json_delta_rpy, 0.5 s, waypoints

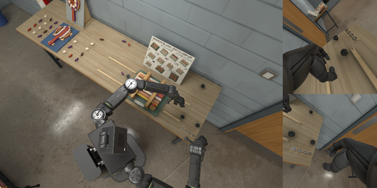R 524 -290 231, -1 0 -100, 100 0 -1, 27, tips 12 20 104, 20 59 105, 5 59 105, -8 34 56, -18 33 50. L 631 -5 121, 0 0 -100, -50 87 0, 13, tips 14 -22 90, 14 -57 91, 5 -36 63, -9 -34 56, -18 -33 50. Base. Camera 142 -177 1355, 23 32 -92, 81 -59 0

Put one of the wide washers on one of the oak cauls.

{"right": {"position": {"x": -0.7, "y": -1.5, "z": 0.1}, "rotation": {"roll": 0.0, "pitch": -0.1, "yaw": 0.0}, "thumb": {"thumb_x": 0.1, "thumb_y": 0.1, "thumb_z": 0.0}, "ring": {"ring_x": 0.0, "ring_y": 0.0, "ring_z": 0.1}, "little": {"little_x": 0.2, "little_y": 0.0, "little_z": 0.0}}, "left": {"position": {"x": -0.5, "y": -1.3, "z": 0.5}, "thumb": {"thumb_x": 0.3, "thumb_y": -0.2, "thumb_z": -0.1}, "index": {"index_x": -0.6, "index_y": -0.5, "index_z": 0.0}, "middle": {"middle_x": 0.0, "middle_y": -0.1, "middle_z": 0.3}, "ring": {"ring_x": -0.1, "ring_y": 0.1, "ring_z": -0.1}, "little": {"little_x": 0.2, "little_y": -0.1, "little_z": 0.1}}, "base": {"forward": -11.7, "left": -114.4, "turn_left": -8.8}}
